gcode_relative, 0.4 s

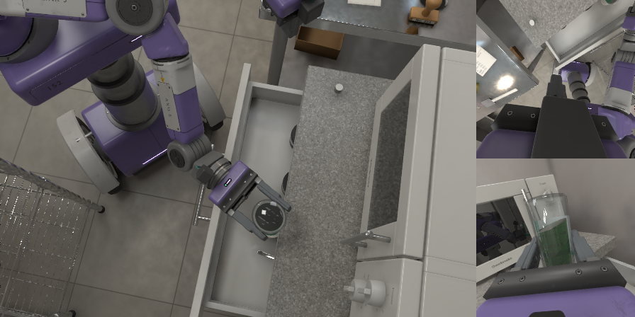R 630 95 232, 95 25 17, 27 -95 -13, 60. L 378 295 371, 0 0 -100, 0 -100 0, 0. Camera 675 -11 1040, -22 14 -97, 56 83 0

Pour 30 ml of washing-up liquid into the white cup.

T1 G91 G1 X-3.5 Y9.0 Z2.2 A-4.6 B-1.4 C0.1 S50.0
T2 G91 G1 X0.1 Y-0.1 Z0.0
